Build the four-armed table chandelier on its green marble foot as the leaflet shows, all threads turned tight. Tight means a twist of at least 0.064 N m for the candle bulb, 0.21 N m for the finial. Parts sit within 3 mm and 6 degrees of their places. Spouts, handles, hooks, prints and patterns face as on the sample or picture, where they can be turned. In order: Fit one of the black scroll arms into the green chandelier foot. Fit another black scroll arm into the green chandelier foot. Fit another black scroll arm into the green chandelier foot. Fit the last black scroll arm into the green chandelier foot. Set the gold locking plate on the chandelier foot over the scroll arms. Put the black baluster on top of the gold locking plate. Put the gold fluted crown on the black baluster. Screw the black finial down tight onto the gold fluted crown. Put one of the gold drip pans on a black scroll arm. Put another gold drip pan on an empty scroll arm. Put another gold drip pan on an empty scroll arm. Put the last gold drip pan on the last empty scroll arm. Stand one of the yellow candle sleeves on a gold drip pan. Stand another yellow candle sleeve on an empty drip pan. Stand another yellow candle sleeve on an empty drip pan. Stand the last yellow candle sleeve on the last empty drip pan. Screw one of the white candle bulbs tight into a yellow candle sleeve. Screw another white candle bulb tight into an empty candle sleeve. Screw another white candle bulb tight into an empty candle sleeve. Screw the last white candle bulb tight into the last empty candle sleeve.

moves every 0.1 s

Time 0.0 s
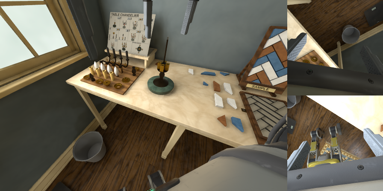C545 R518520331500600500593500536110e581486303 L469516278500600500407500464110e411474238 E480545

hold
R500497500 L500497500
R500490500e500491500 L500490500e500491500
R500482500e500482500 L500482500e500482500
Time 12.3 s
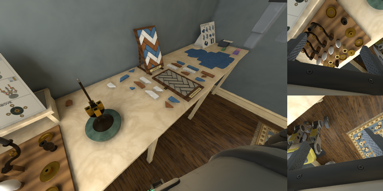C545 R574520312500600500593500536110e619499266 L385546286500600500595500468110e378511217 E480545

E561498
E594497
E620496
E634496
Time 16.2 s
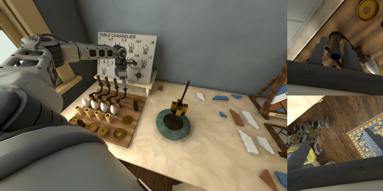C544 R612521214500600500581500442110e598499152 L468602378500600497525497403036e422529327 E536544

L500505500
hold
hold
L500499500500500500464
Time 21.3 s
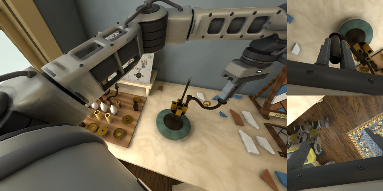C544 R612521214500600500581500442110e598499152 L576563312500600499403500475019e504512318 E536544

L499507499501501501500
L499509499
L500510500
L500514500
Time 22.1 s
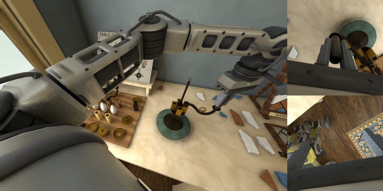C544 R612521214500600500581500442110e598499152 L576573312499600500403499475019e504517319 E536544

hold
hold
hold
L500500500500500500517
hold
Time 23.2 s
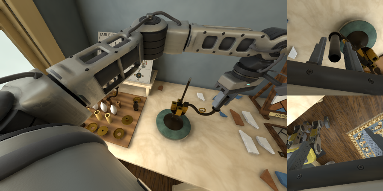C544 R612521214500600500581500442110e598499152 L576572312499600500403499475036e505517319 E536544

L500486500
L499485500
L500485499
L500484500
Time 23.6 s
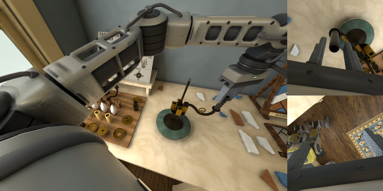C544 R612521214500600500581500442110e598499152 L576566312499600500403499475036e504514318 E536544

L498481501
L495478504
L486475512500497500500
L475476521500493500500e476484512
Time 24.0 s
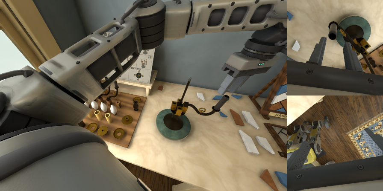C544 R612521214500600500581500442110e598499152 L573556314499600500404499474036e501509319 E536544

L466484528500489500500
L462493532499487500500
L460501533499486500500
L460505533500485501500
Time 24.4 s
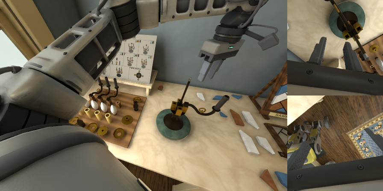C544 R612521214500600500581500442110e598499152 L556552327500600499410500456036e485506327 E536544

L460508532500484501500
L460510531500484501500
L458513527500483501500
L457514523500482500500e458505507
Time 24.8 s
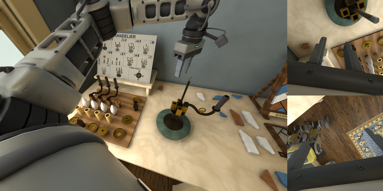C544 R612521214500600500581500442110e598499152 L538557341499600499424499435036e467509333 E536544

L457514521500482500500
L457512520500482501500
L457512520500482501500
L458512520500482501500
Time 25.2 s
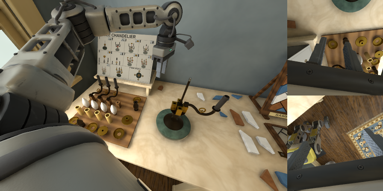C544 R612521214500600500581500442110e598499152 L519562349499600499445499416036e449513333 E536544

L458512521500482500500
L458512521500483500500
L457512522500483501500
L456512522500482501500e470507491
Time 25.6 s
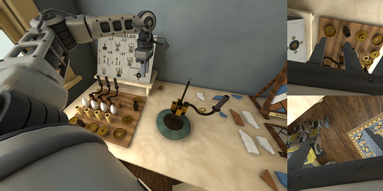C544 R612521214500600500581500442110e598499152 L500568359499600499470498405036e434518331 E536544

L456513522500482501500e472506490
L456513523500483500500
L456514524500483500500
L456514523500484500500
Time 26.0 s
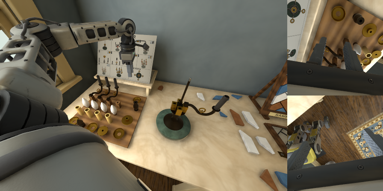C544 R612521214500600500581500442110e598499152 L480574368499600498497498400036e422522326 E536544

L456515523500485501500
L456516522500486501500
L458517522500488500500
L462518520500490500500
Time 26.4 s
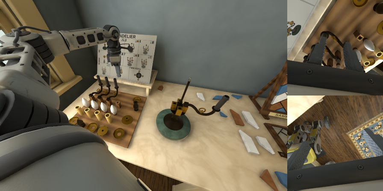C544 R612521214500600500581500442110e598499152 L460581378500600497518498402036e416526323 E536544

L473516514501493501500
L485513508
L494507504
L498502501500500500500
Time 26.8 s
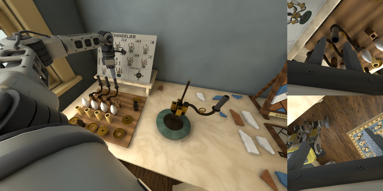C544 R612521214500600500581500442110e598499152 L452587382499600498525498403036e415528322 E536544

L500500500
hold
L501501500
L501506500
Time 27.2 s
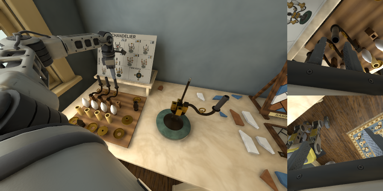C544 R612521214500600500581500442110e598499152 L452587382499600498525498403036e415528322 E536544

L501512500
L500520500
L500525499499499500500
L500525499
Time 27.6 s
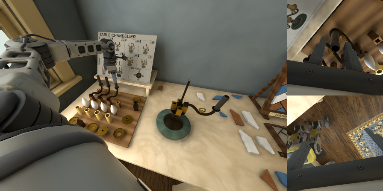C544 R612521214500600500581500442110e598499152 L452596382499600497525497403036e415529323 E536544

L500522500e503501501
L500516500
L500511500
hold
